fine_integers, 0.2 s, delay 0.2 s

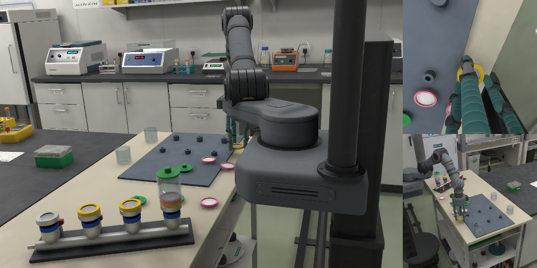R 317 -475 45, 0 0 -100, -50 -86 0, 52. Base. Camera -51 910 564, 33 -89 -31, -94 -33 -6
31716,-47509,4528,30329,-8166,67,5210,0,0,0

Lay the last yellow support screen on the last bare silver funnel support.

33420,-43296,6854,30299,-8294,79,4247,-3,-10,0
